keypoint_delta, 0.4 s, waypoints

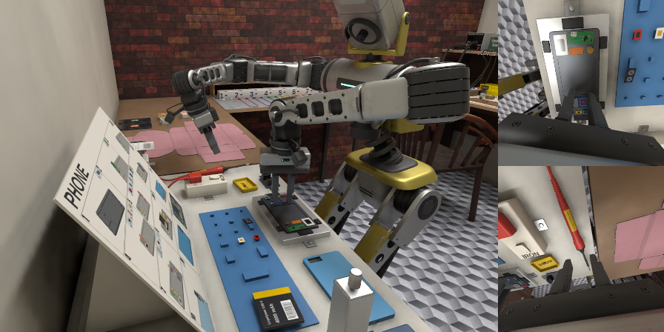R -103 321 913, 33 94 10, -31 0 95, 33. L 81 367 682, 0 100 0, -100 0 -2, 22. Base. Camera 409, 0 39 92, 100 0 0

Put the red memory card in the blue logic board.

R500501500 L476498448506500523493500477 B500500500
